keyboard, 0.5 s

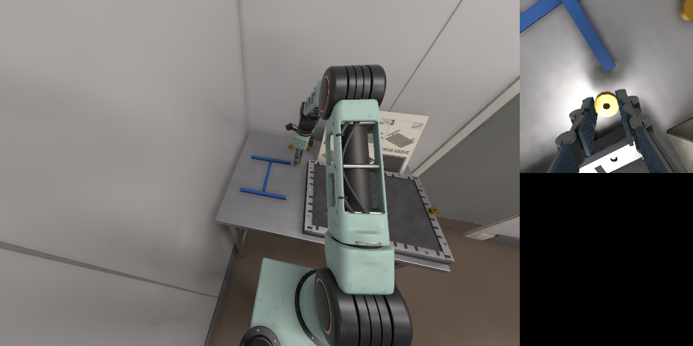R 191 654 589, 0 100 0, 48 0 88, 27. Base. Head 12 52. Camera 714, 0 79 61, 100 0 0

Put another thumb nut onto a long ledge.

> d35 r53 s65 i2 q32 l1 x27
